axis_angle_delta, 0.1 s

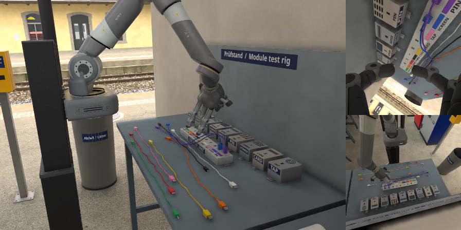R 576 -114 202, 35 49 -80, -87 -16 -47, 31, tips 0 -28 158, 30 123 159, 0 26 160, -30 124 157. Base. Camera -35 -1163 554, 35 89 -28, 93 -38 -3

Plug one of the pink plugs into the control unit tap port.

position: -0.6 6.2 -0.4; rotation: -0.15 -0.35 0.92 2.7; gripper: 3.1; thumb: 0.0 0.0 0.0; index: 0.0 0.3 -0.3; middle: 0.0 0.1 0.0; ring: 0.0 0.0 0.0
base: 0.0 0.0 0.0
